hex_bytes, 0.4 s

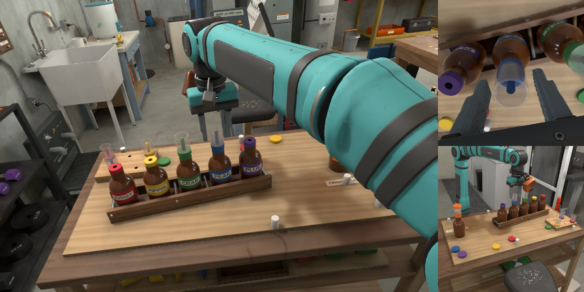R -37 355 581, 0 100 0, -98 0 -21, 48. Camera 553, -5 56 83, 100 8 0

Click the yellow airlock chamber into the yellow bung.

6A29576678008008008F5
